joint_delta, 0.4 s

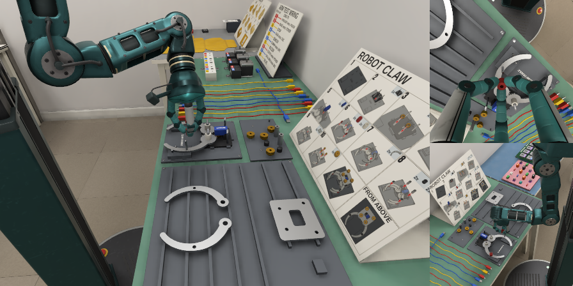R joints -2 -16 116 -40 -112 -80, 263 -61 85, 0 0 -100, 33 94 0, 11, tips 0 -14 152, 13 7 152, -12 7 152. Torso joints 811. Base. Camera 17 -581 446, 43 69 -58, 84 -54 -2

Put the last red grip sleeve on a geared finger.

R502480494511510529489t500507497i489494494m510495495 B500500500
